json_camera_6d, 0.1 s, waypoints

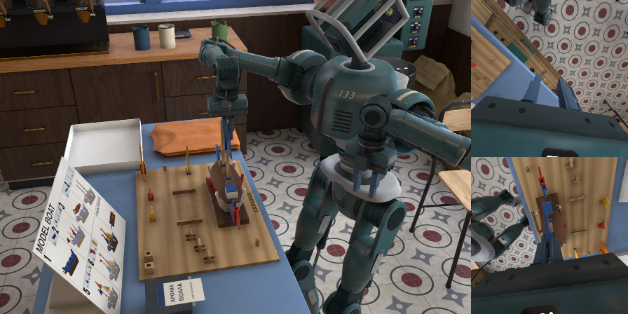R -22 -64 1411, 1 87 50, -98 11 -17, 4. L 318 79 1164, 2 86 50, 74 33 -59, 32. Base. Camera 1809, -1 -87 -50
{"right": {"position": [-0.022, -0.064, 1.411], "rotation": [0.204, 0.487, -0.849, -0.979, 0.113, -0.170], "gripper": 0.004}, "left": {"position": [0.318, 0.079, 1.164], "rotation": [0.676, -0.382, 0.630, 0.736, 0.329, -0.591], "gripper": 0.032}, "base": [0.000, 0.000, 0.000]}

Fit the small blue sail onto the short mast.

{"right": {"position": [-0.021, -0.030, 1.431], "rotation": [0.193, 0.482, -0.855, -0.981, 0.104, -0.163], "gripper": 0.000}, "left": {"position": [0.318, 0.080, 1.164], "rotation": [0.676, -0.382, 0.630, 0.736, 0.329, -0.591], "gripper": 0.032}, "base": [0.000, 0.000, 0.000]}
